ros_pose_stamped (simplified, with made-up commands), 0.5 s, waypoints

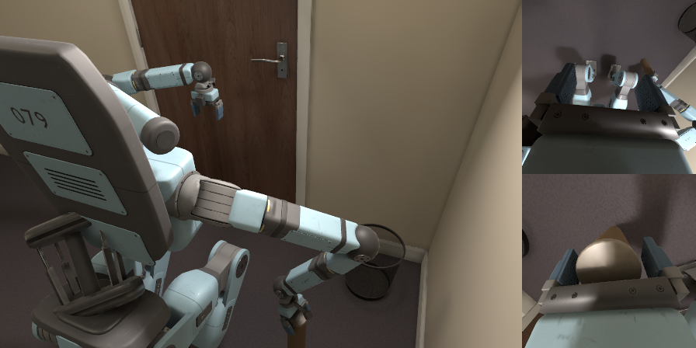R 159 -476 284, -12 -37 -92, -95 30 0, 94. L 554 34 878, 0 0 -100, 0 -100 0, 94. Camera -519 -677 1558, 71 33 -62, 38 -92 -5
right_pose: {position: {x: 0.1588, y: -0.4762, z: 0.2838}, orientation: {x: 0.578, y: -0.791, z: 0.117, w: 0.162}}
right_gripper: {position: 0.0940}
left_pose: {position: {x: 0.5545, y: 0.0338, z: 0.8780}, orientation: {x: 1.000, y: 0.001, z: 0.000, w: 0.000}}
left_gripper: {position: 0.0940}

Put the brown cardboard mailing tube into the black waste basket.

right_pose: {position: {x: 0.1587, y: -0.4761, z: 0.2850}, orientation: {x: 0.581, y: -0.789, z: 0.118, w: 0.161}}
right_gripper: {position: 0.0688}
left_pose: {position: {x: 0.5544, y: 0.0339, z: 0.8779}, orientation: {x: 1.000, y: 0.000, z: 0.000, w: 0.000}}
